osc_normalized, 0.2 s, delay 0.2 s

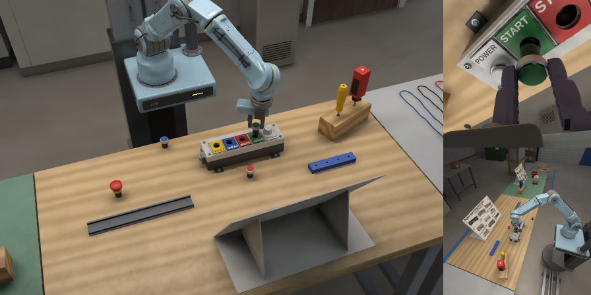R 606 225 117, 0 0 -100, -50 -87 0, 27. Base. Camera 1671 -256 1170, -67 22 -70, 33 95 -2

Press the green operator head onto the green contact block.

[0.000, -0.004, -0.062, 0.000, 0.000, 0.000, 0.97, 0.000, 0.000, 0.000]
